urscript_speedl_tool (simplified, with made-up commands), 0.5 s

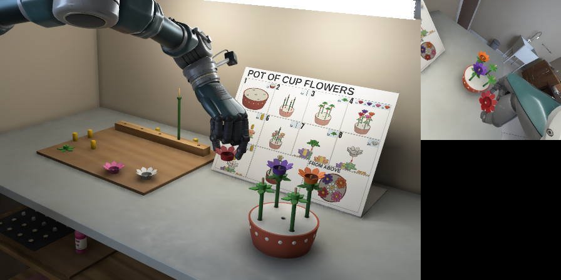R 49 369 965, 0 100 -2, 68 -2 -73, 31, tips 15 15 124, 15 77 125, 6 44 72, -10 40 65, -22 39 58. Base. Camera 543, 1 34 94, 100 -3 0

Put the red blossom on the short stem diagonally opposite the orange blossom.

speedl(in_tool([-0.009, 0.179, -0.016, 0.01, -0.01, 0.30]), a=5)
rq_move(177)
set_thumb([0.000, 0.000, 0.000])
set_index([0.000, 0.000, 0.000])
set_middle([0.000, 0.000, 0.000])
set_ring([0.000, 0.000, 0.000])
set_little([0.000, 0.000, 0.000])
set_base([0.000, 0.000, 0.000])
